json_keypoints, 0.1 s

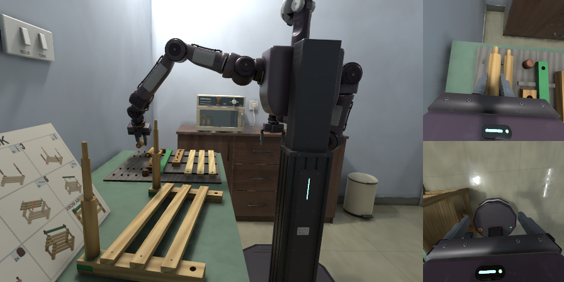R 375 -14 72, 0 0 -100, 0 -100 0, 110. L 298 724 76, 49 0 -87, -3 -100 -1, 27. Base. Camera -996 406 367, 98 -4 -21, -4 -100 3
{"right": {"points": [375.4, -13.2, 192.0, 375.1, 51.5, 71.8, 375.1, -78.5, 72.2]}, "left": {"points": [239.5, 723.9, 180.9, 297.7, 700.4, 76.0, 298.8, 747.0, 76.5]}, "base": [0.0, 0.0, 0.000]}

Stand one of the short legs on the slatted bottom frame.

{"right": {"points": [375.0, -13.6, 192.2, 374.9, 51.3, 72.1, 374.9, -78.7, 72.2]}, "left": {"points": [215.4, 692.1, 206.8, 266.7, 682.7, 98.3, 267.7, 703.2, 98.9]}, "base": [0.1, 0.0, 0.000]}
